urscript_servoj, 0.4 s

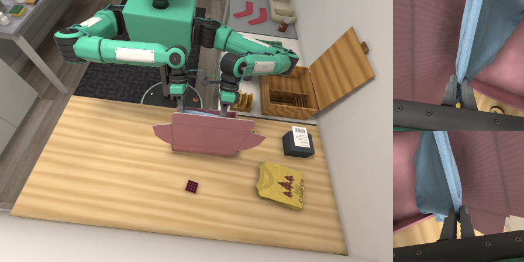R joints 111 -1 -87 89 -101 84 4, 581 180 263, 51 15 -84, 86 -8 51, 7. L joints 98 66 -71 117 80 -92 -41, 587 342 263, 51 0 -86, -86 0 -51, 7. Torso joints 514. Base. Camera 982 240 888, -46 1 -89, -11 99 7
servoj([1.9384, -0.0144, -1.5160, 1.5580, -1.7667, 1.4677, 0.0714]) # right
rq_move(238) # right
servoj([1.7128, 1.1543, -1.2378, 2.0470, 1.4032, -1.6030, -0.7113]) # left
rq_move(239) # left
set_torso([0.514])
set_base([0.000, 0.000, 0.0000])

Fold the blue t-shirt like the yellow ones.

servoj([1.9736, -0.0096, -1.4721, 1.5414, -1.7105, 1.5050, 0.0491]) # right
rq_move(237) # right
servoj([1.7628, 1.1273, -1.2048, 2.0164, 1.4651, -1.6810, -0.7157]) # left
rq_move(237) # left
set_base([0.000, 0.000, 0.0005])
